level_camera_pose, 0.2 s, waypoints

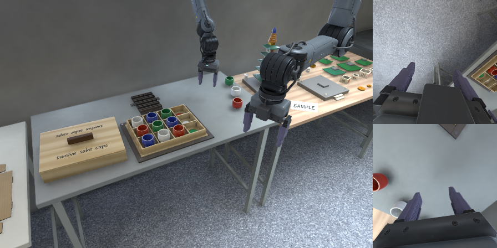R 108 676 1237, 0 100 0, -95 0 32, 66. L 223 502 607, 0 100 0, -78 0 62, 94. Base. Camera 770, 0 61 79, 100 0 0
R527669559500600500405500532066 L556625402500600500422500562094 B500500500

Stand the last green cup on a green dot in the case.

R536669569500600500405500532066
